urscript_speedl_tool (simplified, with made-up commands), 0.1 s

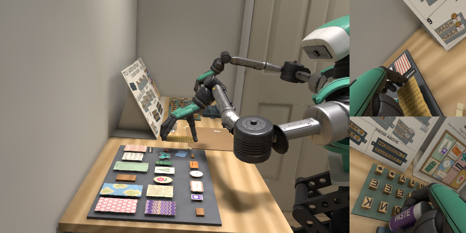R 169 329 1524, 7 100 -3, -95 7 29, 24, tips 15 26 124, 24 65 125, 6 64 125, -10 43 56, -22 42 51. L 40 378 1014, -2 99 -11, 100 2 -1, 96, tips 15 11 123, 21 -102 126, 4 -103 126, -12 -97 121, -28 -97 106. Base. Camera 440, 2 28 96, 100 -6 0

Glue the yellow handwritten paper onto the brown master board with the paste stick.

right: speedl(in_tool([0.002, 0.003, 0.006, 0.00, 0.00, 0.00]), a=5)
right: rq_move(232)
right: set_thumb([0.000, 0.000, 0.000])
right: set_index([0.000, 0.000, 0.000])
right: set_middle([0.000, 0.000, 0.000])
right: set_ring([0.000, 0.000, 0.000])
right: set_little([0.000, 0.000, 0.000])
left: speedl(in_tool([0.194, 0.124, -0.020, 0.00, 0.00, 0.00]), a=5)
left: rq_move(0)
left: set_thumb([0.000, 0.000, 0.000])
left: set_index([0.000, 0.000, 0.000])
left: set_middle([0.000, 0.000, 0.000])
left: set_ring([0.000, 0.000, 0.000])
left: set_little([0.000, 0.000, 0.000])
set_base([0.000, 0.000, 0.00])
